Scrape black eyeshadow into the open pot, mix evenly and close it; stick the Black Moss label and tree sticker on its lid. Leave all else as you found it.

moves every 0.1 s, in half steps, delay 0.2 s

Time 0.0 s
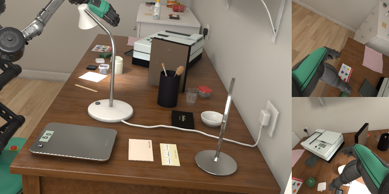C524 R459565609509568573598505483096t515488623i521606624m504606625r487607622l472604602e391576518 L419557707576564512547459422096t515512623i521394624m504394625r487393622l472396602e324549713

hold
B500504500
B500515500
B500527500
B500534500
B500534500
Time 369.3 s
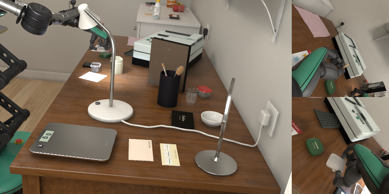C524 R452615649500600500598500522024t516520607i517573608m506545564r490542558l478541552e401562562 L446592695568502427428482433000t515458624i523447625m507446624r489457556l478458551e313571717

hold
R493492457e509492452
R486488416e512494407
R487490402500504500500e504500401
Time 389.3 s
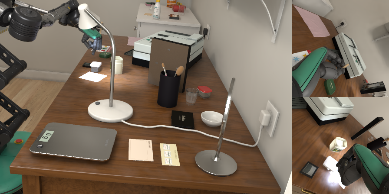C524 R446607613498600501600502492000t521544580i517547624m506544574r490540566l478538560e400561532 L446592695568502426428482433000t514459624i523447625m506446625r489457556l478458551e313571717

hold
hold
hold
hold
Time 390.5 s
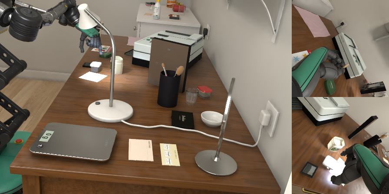C524 R445605613500600500599500488057t516499625i515598626m506544574r490540566l478539559e400561533 L446592695568502427428482433000t514459624i523447625m506446625r489457556l478458551e313571717

Rt500497499
hold
Rt500507501i500498500
R500502500t500513502i500492501e504494498
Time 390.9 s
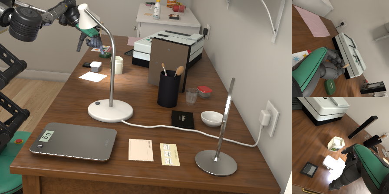C524 R445605613500600500599500488070t515488623i515603625m506544574r490540566l478539560e400561533 L446592695568502427428482433000t514459624i523447625m506446625r489457556l478458551e313571717

R503506499t500516501i500489500
R505506499t500513500
R503506499t500511500i500497498
R503506499t500506500i500494499
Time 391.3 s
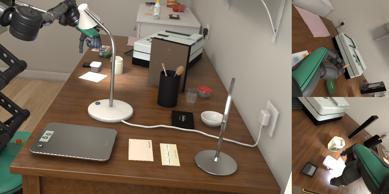C524 R445606613500600500599500488050t515502625i515591627m506544574r490540566l478539560e400561533 L446592695568502427428482433000t514459624i523447625m506446625r489457556l478458551e313571717

R503506499t500506500i500495500
R504506500i500495500
R504506500t500499500i500499500
R503506499t500508499i500489499m500500499r500500499l501500499
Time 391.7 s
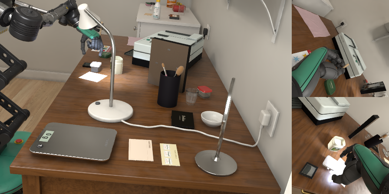C524 R446608613500600500599500488038t515512624i516585625m506544574r490540566l478539560e400561533 L446592695568502427428482433000t514459624i523447625m506446625r489457556l478458551e313571717

R503506499t500499500i500498500m501500500r500500501l501500500
R504506498t500507500i500492500m500500499r501500500
R504506500t500498500i500502500m500500501r500500501
R504506500
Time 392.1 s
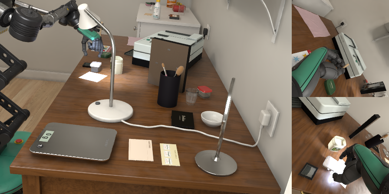C524 R447609613500600500599500488032t515515624i515579625m507544574r490540566l479539559e400562533 L446592695568502427428482433000t514459624i523447625m506446625r489457556l478458551e313571717

R503504499
R503504499
R503506499
R503506499
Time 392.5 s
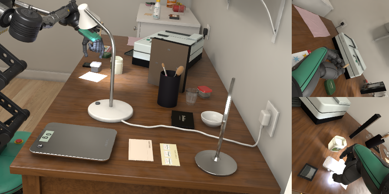C524 R448610613500600500599500488033t515514624i515580625m506544575r490540566l479539560e400562533 L446592695568502427428482433000t514459624i523447625m506446625r489457556l478458551e313571717

R503506499
R507520500
R513534498 Lt501484494i499507497m500508496
R510536499
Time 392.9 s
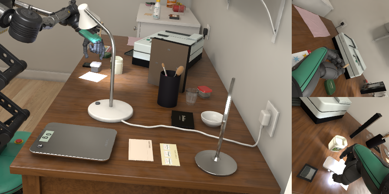C524 R449612613500600500599500488033t515514624i515580625m506544575r490540566l479539560e400562533 L446592695568502427428482433000t514459624i523447625m506446625r489457556l478458551e313571717

R503528499
R500516500
hold
hold
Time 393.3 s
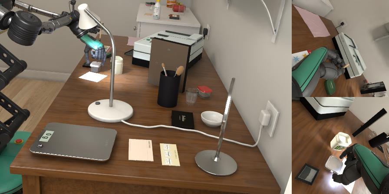C524 R450619612500600500599500488033t515514624i515580625m506544575r490540566l479539560e399565534 L446592695568502427428482433000t514459624i524447625m507446625r489457556l478458551e313571717

hold
hold
Rt500505500i500495500
hold
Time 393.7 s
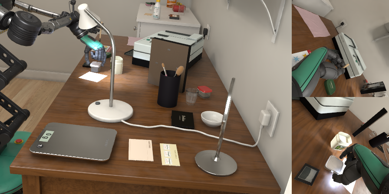C524 R450619612500600500599500488033t515514624i515580625m506544575r490540566l479539560e398565534 L446592695568502427428482433000t514459624i524447625m507446625r489457556l478458551e313571717

Rt500505500
Rt500504500i500496500 Lt502484494i499506498m499509496
Ri500496500
Rt500499500i499500500
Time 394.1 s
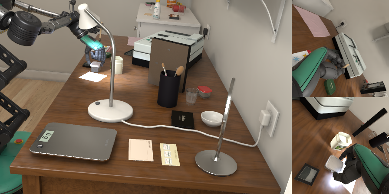C524 R450619612500600500599500488026t515518624i515575625m506544575r490540566l479539560e398565534 L446592695568502427428482433000t514459624i524447625m507446625r489457556l478458551e313571717

Rt500504500i500497500m500500499r500500499l500500499
Rt501508499i501493499m500500497r500500497l500500497
Rt500508499
Rt500509499i501491499m500500497r500500497l501500497
